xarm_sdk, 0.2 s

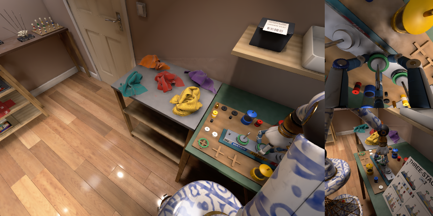R 469 -62 72, -1 0 -100, -18 98 0, 47, tips 0 -33 146, 27 16 146, -26 15 146. Base. Camera 4 192 682, 53 34 -78, 54 -84 0
arm.set_servo_cartesian([469.1, -61.9, 72.0, -179.9, -0.4, -169.4])
arm.set_gripper_position(281)
arm.move_thumb(0.0, -33.0, 145.7)
arm.move_index(26.8, 15.7, 145.6)
arm.move_middle(-26.3, 15.2, 145.5)
base.move(0.0, 0.0, 0.0)

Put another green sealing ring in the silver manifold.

arm.set_servo_cartesian([469.2, -61.8, 69.8, -179.9, -0.2, -169.4])
arm.set_gripper_position(192)
arm.move_thumb(0.0, -26.6, 144.0)
arm.move_index(18.8, 9.7, 143.6)
arm.move_middle(-18.2, 10.6, 142.9)
